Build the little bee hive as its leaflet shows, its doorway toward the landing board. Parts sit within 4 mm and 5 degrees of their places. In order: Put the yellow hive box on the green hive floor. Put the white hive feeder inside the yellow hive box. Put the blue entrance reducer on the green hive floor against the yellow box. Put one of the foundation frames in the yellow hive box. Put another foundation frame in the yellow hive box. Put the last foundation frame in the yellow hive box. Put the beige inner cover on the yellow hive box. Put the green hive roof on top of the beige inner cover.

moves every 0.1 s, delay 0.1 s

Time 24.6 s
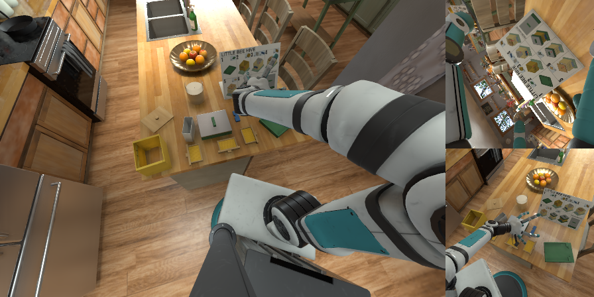C565 R540617374539552576408522532153t500415647i613463629m550568647r450568647l387463629e553528251

R455498477501492512500t500509500m494491500r506491500
R449500474500492518500t500507500m494491500r506491500
R449501475498494525500t500505500m494491500r506491500
R452502476496495529500t500505500m493491500r507491500
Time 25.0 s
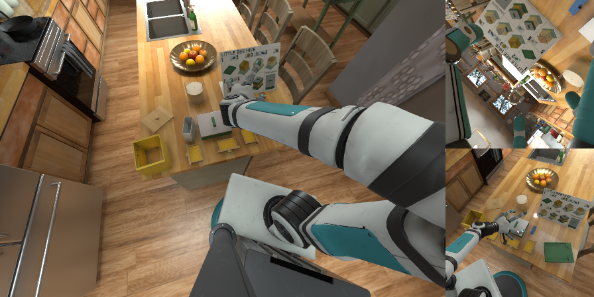C565 R518617364519557580402501522129t500427647i613463629m543558647r457558647l387463629e558528245

R455502477495497531500t500506500m493491500r507491500
R456503478493498531500t500507500m493491500r507491500
R453504478491497530500t500508500m493491500r507491500
R449505476490496529500t500508500m493491500r507491500
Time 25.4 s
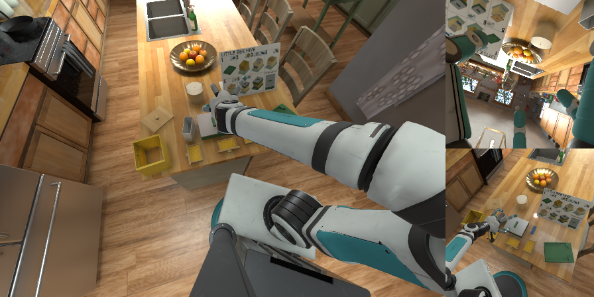C565 R496618354487565575411459520107t500434647i613463629m535548647r465548647l387463629e563529240

R447507475490495526500t500508500m493491500r507491500
R447509475489495521500t500508500m493490500r507490500
R447511475489495516500t500508500m493490500r507490500
R446513475489496512500t500510500m493490500r507490500
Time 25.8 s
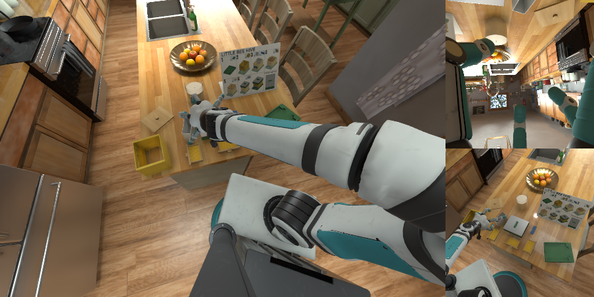C565 R472622342460566563429434524083t500444647i613463629m527537647r473537647l387463629e562528242

R446516475489499508500t500511500m497495500r503495500
R446517475489501506500t500511500m497496500r503496500
R447520475490504503500t500511500
R448523476490507500500t500502499
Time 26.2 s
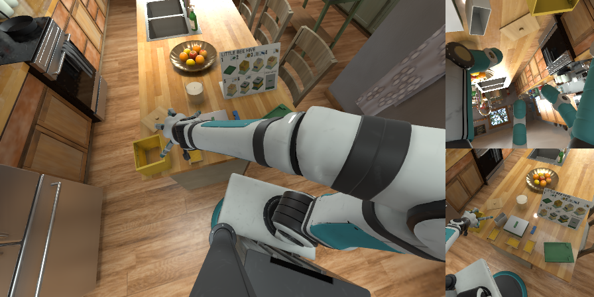C565 R447629331453571552436432536063t500456647i613463629m522530647r478530647l387463629e551528252

R450526476489511499500t500508497i498501502m495493497r505493497l502501502
R452530477488514499500t500502500i499500500m499499500r501499500l501500500
R456534479488517500500t500504501i499500500
R460537481488520500500t500502501i501500499l499500499
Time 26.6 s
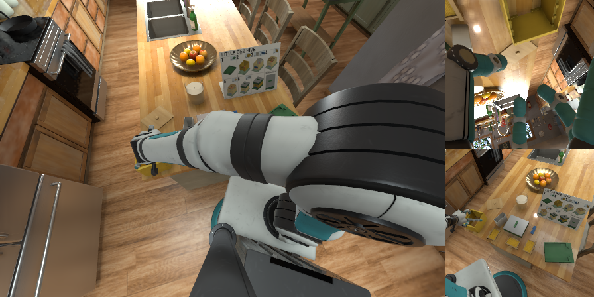C565 R425642320464580548444441558052t500463646i611464630m519526646r481526646l389464630e529532261

R465542484488519499500t500507498i499500501m497496498r503496498l501500501
R471547486489517499500t500502500i501500500m501501500r499501500l499500500
R478549490491513499500
R485547493493508498500m502503501
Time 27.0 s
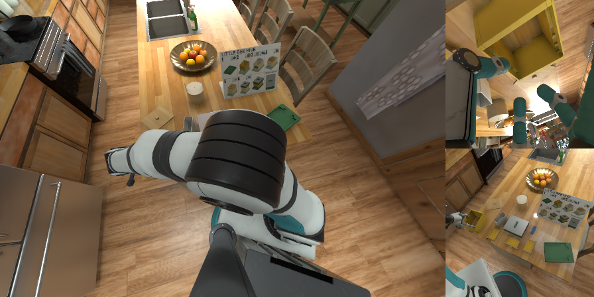C565 R411663313479589541464454581049t500467646i612464629m519526646r481526646l388463629e505543265

R493539497496504498500
R498530499498502498500
R500520499498501498500
R500512500
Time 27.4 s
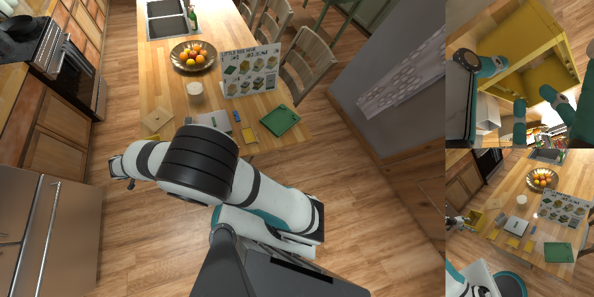C565 R408679312486592537468460586053t500465647i613464629m520528647r479528647l387463629e493554268

R501505500
hold
hold
hold
hold
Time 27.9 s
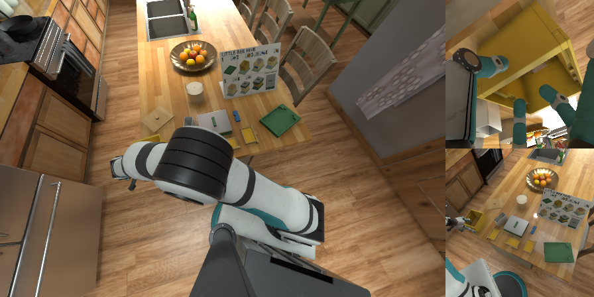C565 R407681312486592537467461586053t500465647i613464629m520528647r479528647l387464629e491556268

R502498501
hold
R502499500
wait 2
R501503500t500502500m499499500r501498500
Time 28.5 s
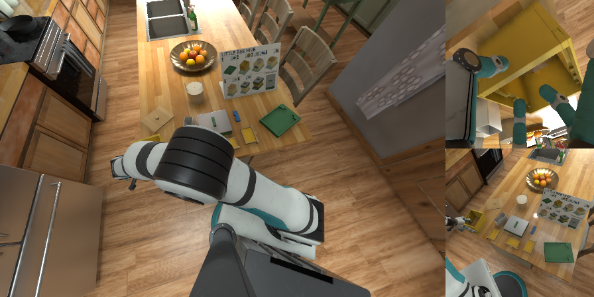C565 R408681312486592537467461586053t500465647i613464629m520528647r479528647l387464629e491556268

R500507500t500505500m497496500r503496500
R500512500t500505500
R501516499t500505500m497496500r503496500
R501516499t500505500m497496500r503496500
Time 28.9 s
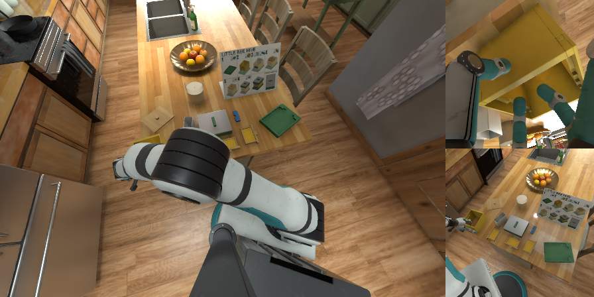C565 R407686312486592536467461586045t500470647i613464629m518525647r482525647l387464629e489558269

R501512500t500505500m497496500r503496500
R501509500t500505500m497496500r503496500
R501505500t500505500m497496500r503496500
R501502500t500505500m497496500r503496500
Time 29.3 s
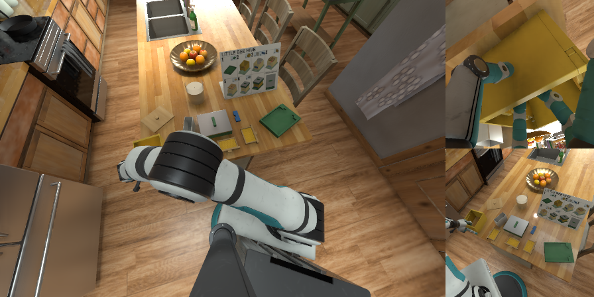C565 R407691312486592537467461586034t500476647i613464629m515521647r485521647l387464629e487561269

Rt500505500m497496500r503496500
Rt500505500m497495500r503495500
Rt500505500m497495500r504495500
Rt500505500m497495500r504495500
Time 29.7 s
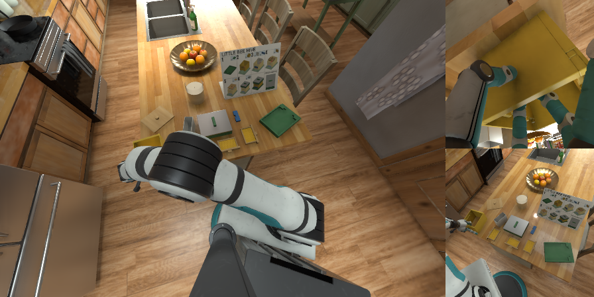C565 R407691312486592537467461586023t500482647i613464629m512516647r488516647l387464629e487562269

Rt500505500m496495500r504495500
Rt500505500m499499499r501499499
hold
Rt500511493i499500501m494490493r507490493l501500501
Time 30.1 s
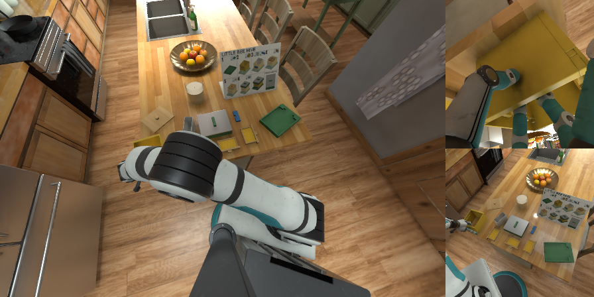C565 R407691312486592536467461586016t500487648i613464629m510514647r491514647l387464629e487562269

Rt500520485i496501503m488482487r512481487l504501504
Rt500527478i493502506m484476481r516475481l507502506
Rt500526480m486478483r514477483l507502506
Ri494502505r513478483l506502505
Ri494502505m488478484l506502505
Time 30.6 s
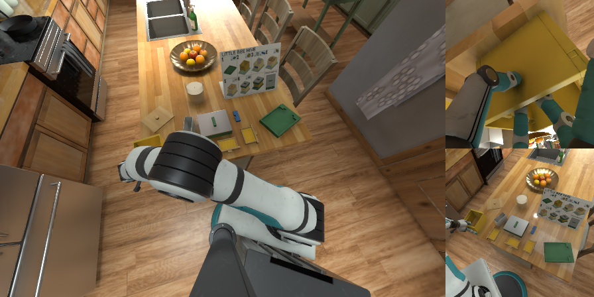C565 R407692312486592536467461586010t500489645i607465634m507512646r494512646l393465634e487562269

Ri494502505r512477483l506502505
R501497500i494502504
R502493500i497501502r511477483
R502488500
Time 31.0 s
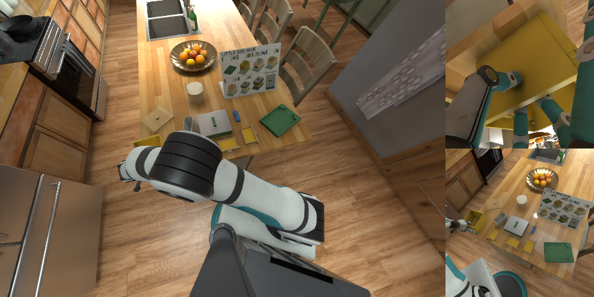C565 R407692312486592536467461586009t500489645i601467639m507512646r494512646l399467639e487562269

R501481499i497501502m489477483
R501476499501501500500
R501479500t500524482m489476482r511475481
R500486500
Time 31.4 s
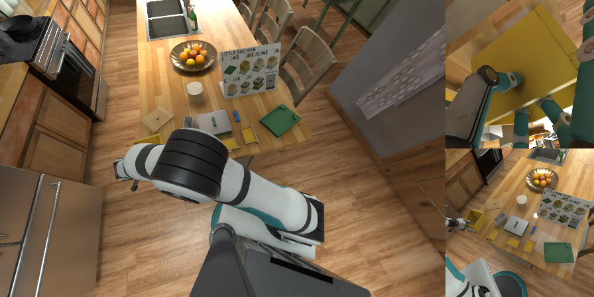C565 R408685311487592536468461586010t500490644i597468642m507513647r494513647l400467640e490558269

R501493500
hold
Rt500523483m489474481
hold
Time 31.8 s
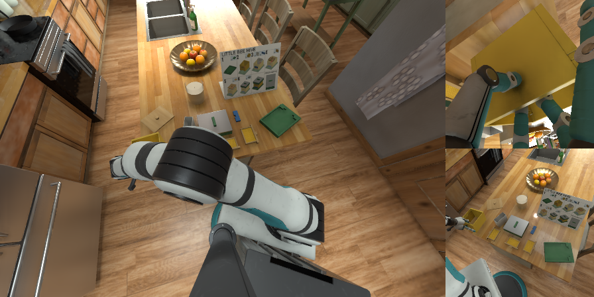C565 R407682311487592536468462587010t500490644i596469642m507513647r494513647l400467640e491557268

hold
R502492500m490474481r510474480
R504484500
R508472502
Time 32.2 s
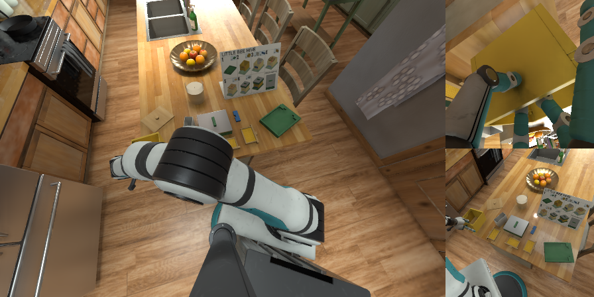C565 R408681311487592536468462587010t500490644i596469642m507513647r494513647l400467640e491556268

R515463506502501501500
R527459511502504501500
R538460515501506501500r509473481
R545465519501507501500
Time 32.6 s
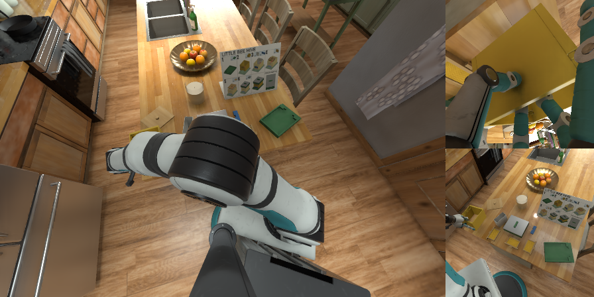C565 R414666314487592537470460587010t500490644i596469642m507513647r494513647l400467640e501547267

R549471522501509500500
R551478522501511500500
R552482523502512501500
R553485523502512501500
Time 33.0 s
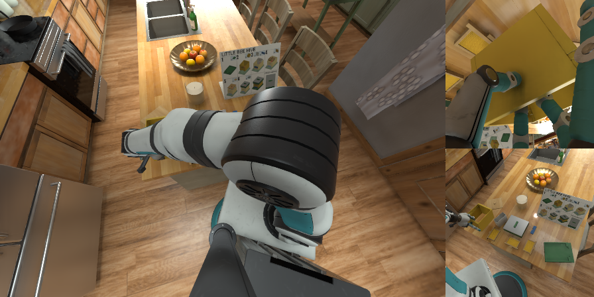C565 R435654323491592539483460590010t500489644i596469642m507513647r494513647l400467640e517537266

R554488523502512501500t500523484m491474482r509473481
R555490523502513501500
R555491524502513500500
R555493524502513500500
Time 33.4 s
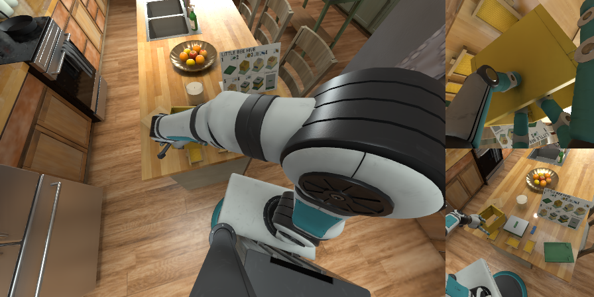C565 R458649334496591541500459591010t500489645i596469642m507513647r494513647l400467640e531531265

R555495523502513500500
R555495523502512500500
R555496524502512500500t500522484m492473481r508473481
R555497524502513500500
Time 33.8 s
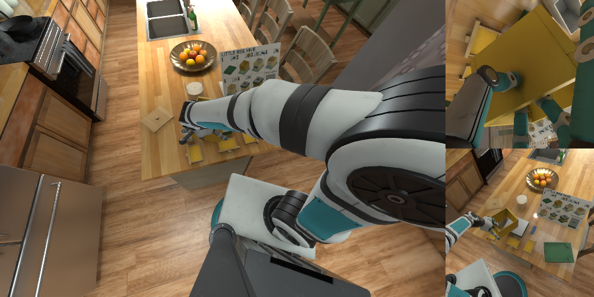C565 R483647345503591542518458589010t500489645i596469642m507513647r493513647l400467640e541529263

R555498523502513500500
R555499523503512500500
R555499524503512500500
R555500524502513500500
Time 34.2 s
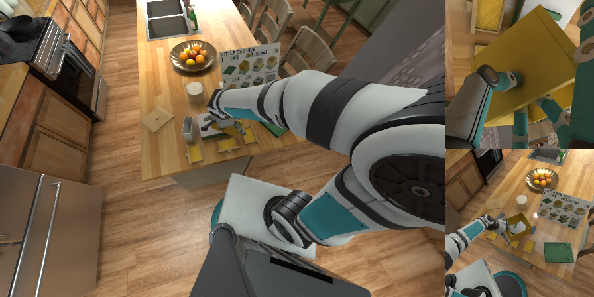C565 R507647356510590542535458584010t500489645i596469642m507513647r493512647l400467640e546529262

R554502524502513500500
R554504524503512499500
R555505523503512499500
R555506523502513499500t500522485m493473482r507473481
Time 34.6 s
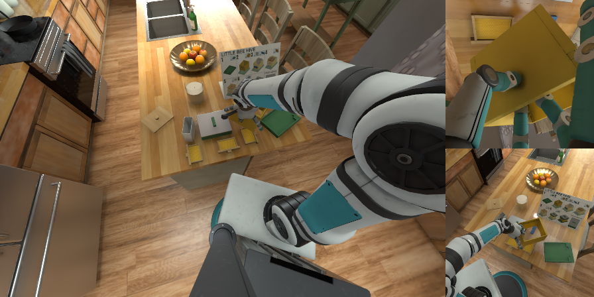C565 R531648367517590540551457575010t500489645i596469642m507512647r493512647l400467640e548529266

R554508523502513499500
R553512523503512499500
R552516523503510499500
R550521522502509499500
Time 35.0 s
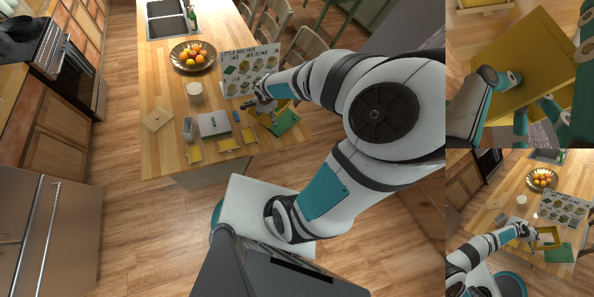C565 R555653377524589538564456563010t500489645i596469642m507512647r493512647l400467640e550531276

R546526520502507499500
R537531516502505499500
R527534511501503499500
R516532506501502499500
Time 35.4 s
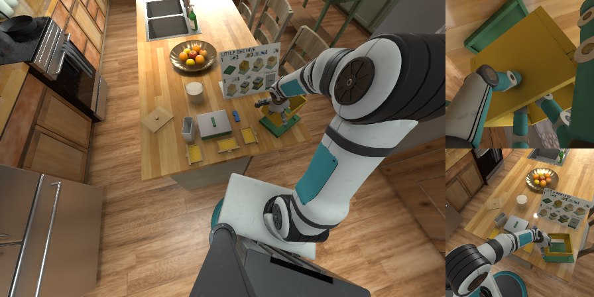C565 R574666386528589536571456555010t500489645i596469642m507512647r493512647l400467640e555538291

R508527503m495473482r507473482
R503518501
R501509499
R500503499
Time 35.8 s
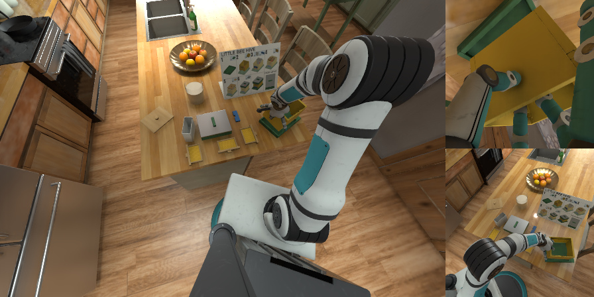C565 R579678388529589535572456554010t500488645i596469642m507512647r493512647l400467640e557544301

hold
R500498499501500498500
Rm495473482r506473481
hold
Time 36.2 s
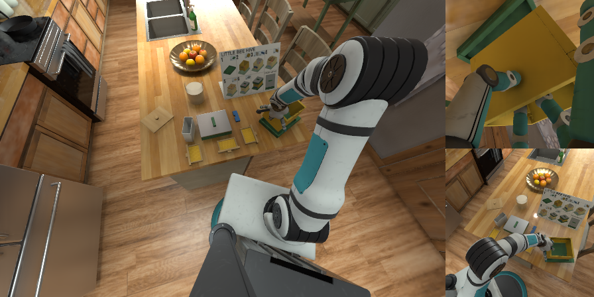C565 R579680388529589536571455554010t500488645i596469642m507512647r493512647l400467640e557544302

R501497499
hold
R502498498500499500500
R502500497500498501500
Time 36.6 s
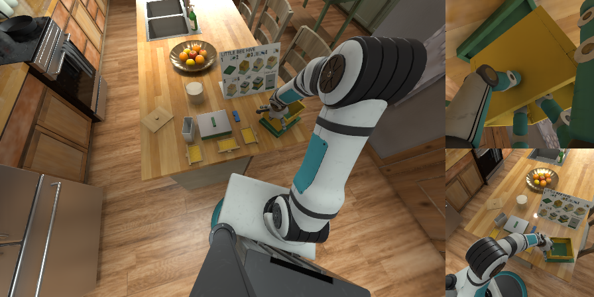C565 R579680388530589536571455554010t500488645i596469642m507512647r493511647l400467640e557544302

R502500497500498501500
R502500497
R501502498t500522485m496472481r505473481
R501504498501500500500
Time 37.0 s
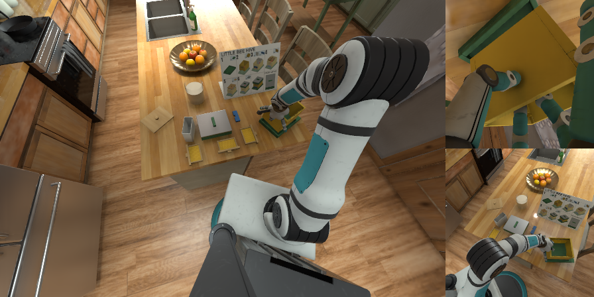C565 R579681387527590535571457556010t500488645i596469642m507512647r493511647l400467640e557544302

R503502497
R505499495
R506498495
R506498496
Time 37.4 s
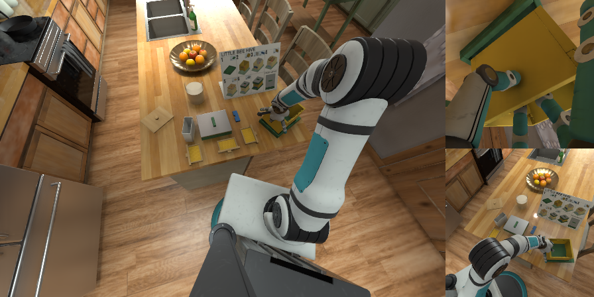C565 R580683386526590535571457556010t500488645i596469642m508511646r493511646l400467640e558545303

R506498499
R505498501
R503500501500500498500
R501501500500500497500m497473482r504473482
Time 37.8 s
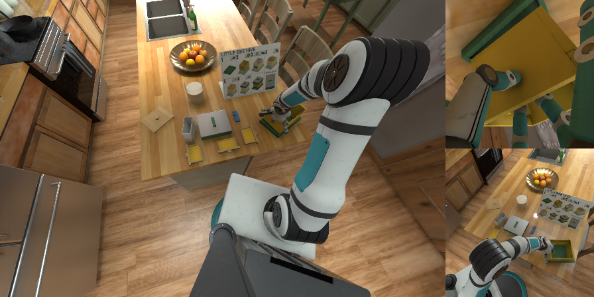C565 R582683386526590535571457556010t500488645i596469642m508511646r493511646l400467640e559545303

R499503499500500496500
R498504499500500496500
R497504500500500496500
R497504500500500495500
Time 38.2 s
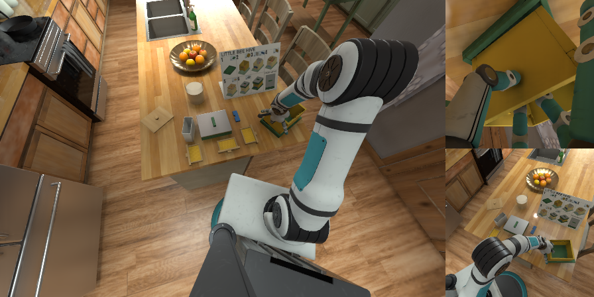C565 R582686386530589534569455557010t500488645i596469642m508511646r493511646l400467640e558547305

R496504500500500495500
R496504501499500497500
R498501501
hold
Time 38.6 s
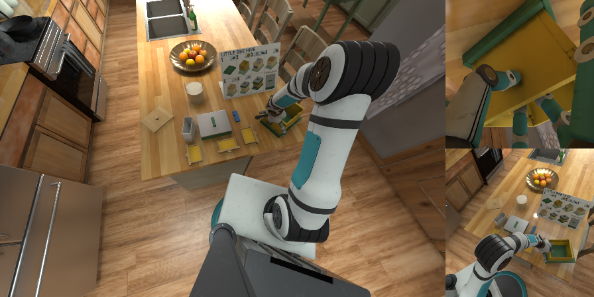C565 R580688387535588532567453558010t500488645i596469642m508511646r493511646l400467640e556549308

R501499499501500499500
hold
R500499499
hold
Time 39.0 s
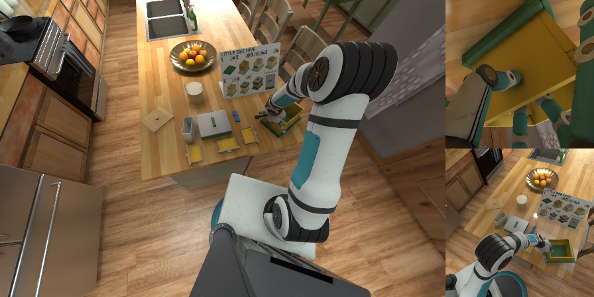C565 R580688387535588532567453558010t500488645i596469642m508511646r493511646l400467640e556549309

R501500499500500500500t500517490m495479487r506480487
Rt500506497m499493497r501493497
Rt500499500m501500500r499500500
Rm501500500r499500500
Rt500499500m501500499r499500499
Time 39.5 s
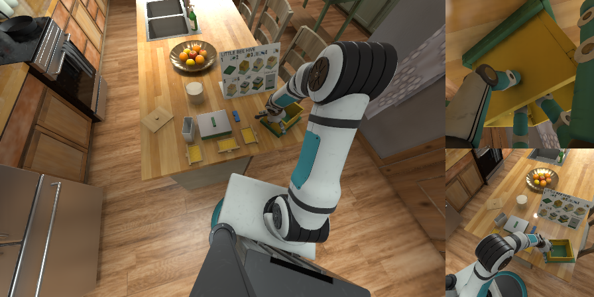C565 R580688387534588532567453558012t500487645i596469642m508513647r493513647l400467640e556550309

Rt500499500m501500499
Rt500497500m502501499r498501499
Rt500496499m503502499r497502499
Rt500496499m503502499
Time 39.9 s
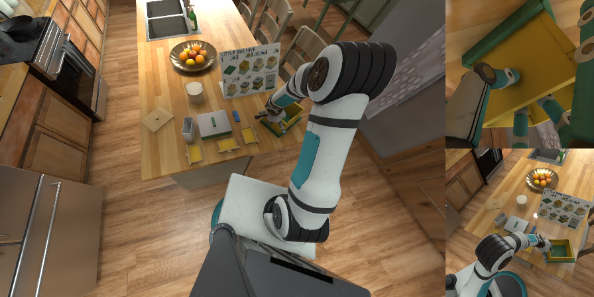C565 R580689387535588532567453558016t500485646i596469642m509514647r492514647l400467640e556550309

Rt500498500m502501500
Rt500500501i501500499l499500499
Rt500500501i509497494r499501501l493498495
Rt500499501i510497493
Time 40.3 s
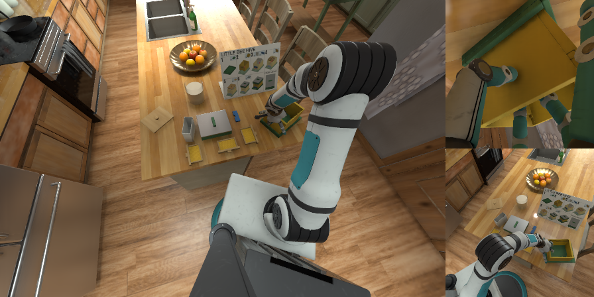C565 R580689387535588532567453558022t500482646i596469642m512516646r489516646l400468640e556550309

Ri510497493l491497493
Ri505498495l493498494
Ri504499497l494498495
Ri504499497l496499496
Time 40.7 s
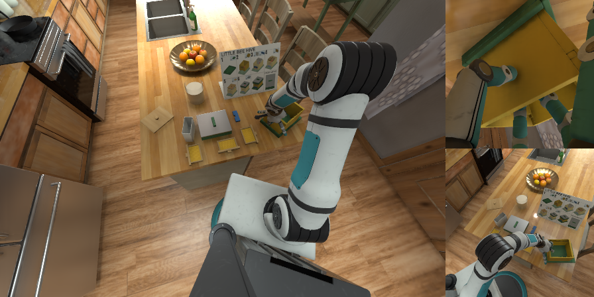C565 R580689387535588532567453558023t500481646i606466636m512516646r489516647l391465633e556550309

R500499498i505498496l497499497
hold
R501499498i504498496
R501499498
Ri504499496
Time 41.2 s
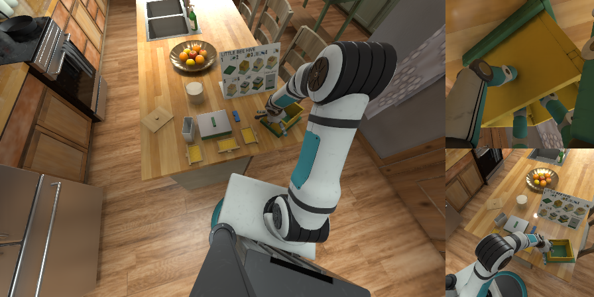C565 R580689387535588532567453558023t500481646i610464632m512516646r489516647l388464630e556550309

hold
R501497499
R501494498i504499496
R501487498
R501478499
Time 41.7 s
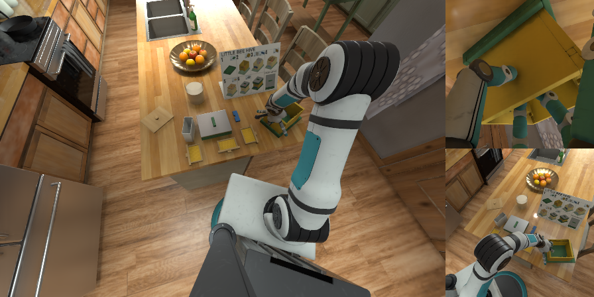C565 R580687387535588532567453558023t500481646i610464632m512516646r489516647l388464630e556549308

R501472499
R501470499
R501473499
R501478498
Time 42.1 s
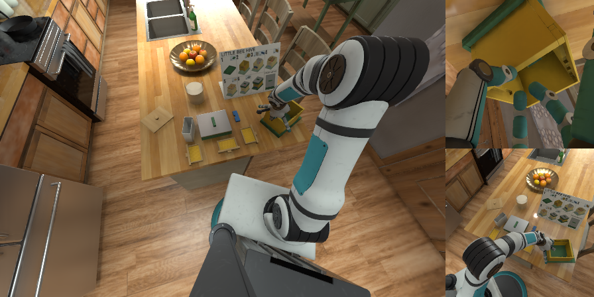C565 R580675387535588532566453558023t500481646i611464631m512516646r489516647l388464630e556543301

R500484499
R501489499
R501493499
hold
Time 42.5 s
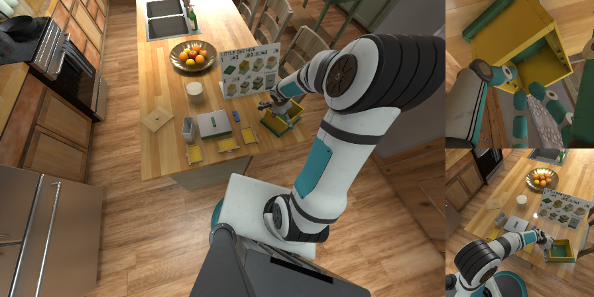C565 R580669387535588532567453558023t500481646i611464631m512516646r489516647l388464630e555540296

hold
hold
B502498500
B507493500
B515485500
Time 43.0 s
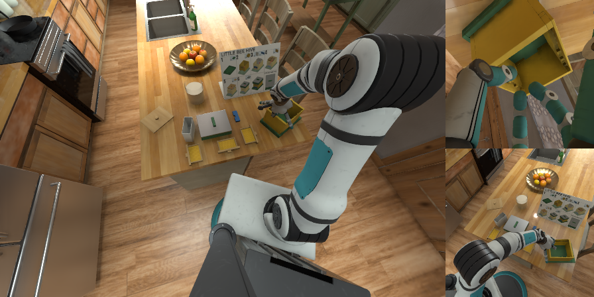C565 R581668387535588532566453558023t500481646i611464631m512516646r489516647l388464630e556540296

B524476500
B531469500
B536464500
B540460500
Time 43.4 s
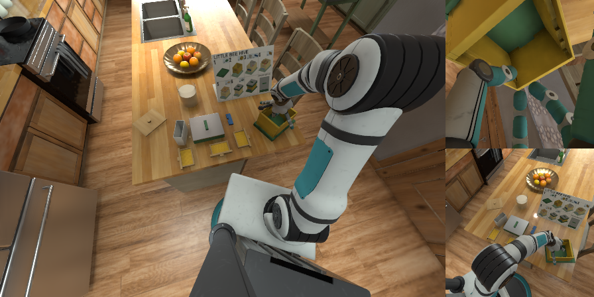C565 R581669387535588532567453558023t500481646i611464631m512516646r489516647l388464630e554540295

B544457500
B545456500
B545456500
B544457500
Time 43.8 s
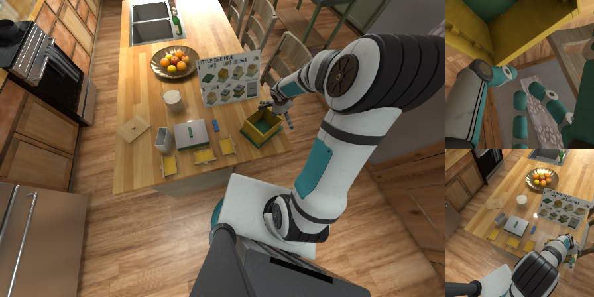C565 R580669387535588532567453558023t500481646i611464631m512516646r489516647l388464630e552540294

B541459500
B536464500
B530470500
B523477500
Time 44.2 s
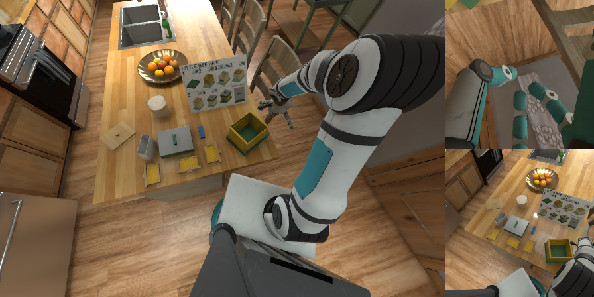C565 R580669387535588532567453558023t500481646i611464631m512516646r489516647l388464630e552540294

B516484500
B508492500
hold
hold
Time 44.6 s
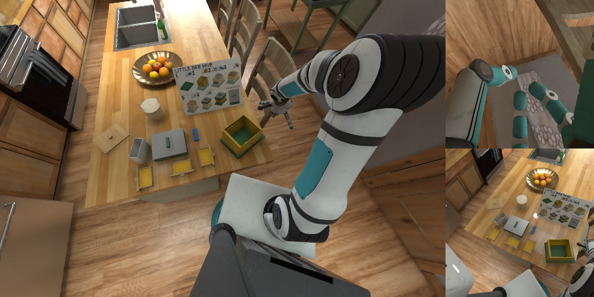C565 R580669386535588532567453558023t500481646i611464631m512516646r489516647l388464630e554540295

hold
hold
hold
hold
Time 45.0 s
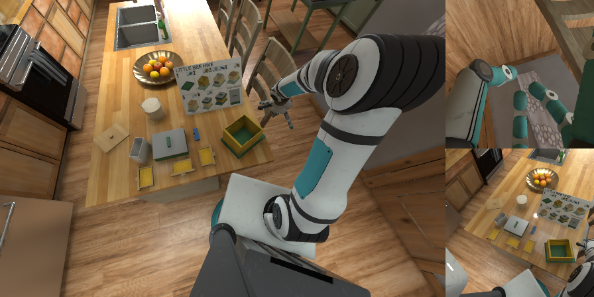C565 R580669387535588532567453558023t500481646i611464631m512516646r489516647l388464630e555540296

hold
Rt500499500m500501500r499500500
R496495499501499500500t500495500m502503500r497503500
R488492500501497500500t500492500m504506500r495506500
R474492502501494500500m505506500
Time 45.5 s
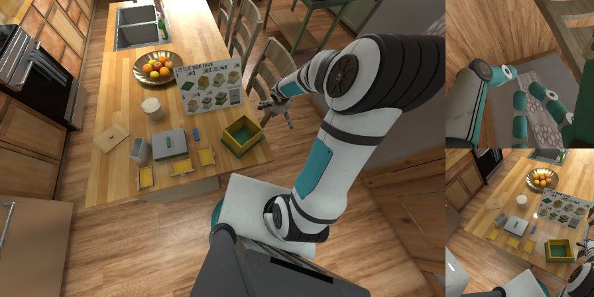C565 R579668387535588533566452558025t500479646i611464631m512517646r488517647l388464630e555540295

R461494503500491501500
R450496503499488502500
R443498503499487503500
R441499502499485504500
